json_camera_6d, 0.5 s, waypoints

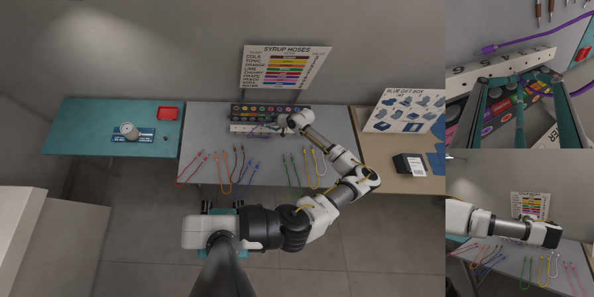R 257 -152 1185, -51 0 86, -62 -69 -37, 9, tips 0 -6 198, 12 6 199, -10 7 198. Base. Head 0 68. Camera 1144, -1 -37 -93
{"arm": {"position": [0.257, -0.152, 1.185], "rotation": [-0.593, 0.726, -0.349, -0.623, -0.688, -0.372], "gripper": 0.009, "thumb": [0.000, -0.006, 0.198], "index": [0.012, 0.006, 0.199], "middle": [-0.010, 0.007, 0.198]}, "base": [0.000, 0.000, 0.000], "head": [0.001, 1.186]}

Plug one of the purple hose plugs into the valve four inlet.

{"arm": {"position": [0.258, -0.148, 1.191], "rotation": [-0.606, 0.702, -0.375, -0.679, -0.702, -0.217], "gripper": 0.000, "thumb": [0.000, -0.003, 0.197], "index": [-0.011, 0.000, 0.190], "middle": [0.011, 0.000, 0.190]}, "base": [0.000, 0.000, 0.000], "head": [0.002, 1.186]}
